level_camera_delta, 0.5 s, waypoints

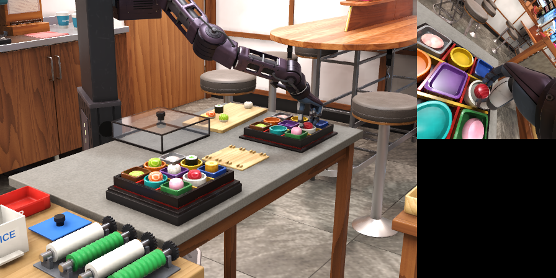R 316 547 1777, 0 100 -1, 81 1 59, 37, tips 12 14 105, 20 64 105, 6 64 105, -8 34 53, -18 34 48. Base. Camera 607, 0 32 95, 100 1 0

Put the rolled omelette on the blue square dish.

R458471519500483500501t500500500i500500500m500500500r500500502l501499503 B500500500
